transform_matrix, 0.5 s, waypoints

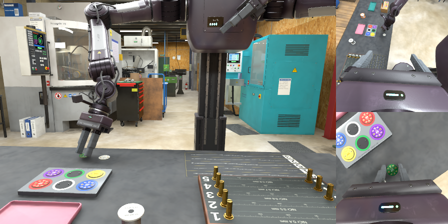R 440 -476 28, 41 -25 -87, -52 -85 0, 35. L 306 -18 428, 5 -73 -68, -100 -6 -1, 110. Camera 1062 -185 277, -98 -4 -19, -4 100 1
right matrix: 0.745 -0.524 0.414 0.440 -0.458 -0.852 -0.253 -0.476 0.485 -0.001 -0.875 0.028; gripper: 0.035
left matrix: 0.033 -0.998 0.047 0.306 -0.680 -0.057 -0.731 -0.018 0.732 -0.008 -0.681 0.428; gripper: 0.110

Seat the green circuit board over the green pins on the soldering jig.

right matrix: 0.774 -0.464 0.430 0.530 -0.403 -0.886 -0.230 -0.457 0.488 0.005 -0.873 0.055; gripper: 0.030
left matrix: 0.032 -0.998 0.048 0.306 -0.680 -0.057 -0.731 -0.017 0.733 -0.009 -0.680 0.428
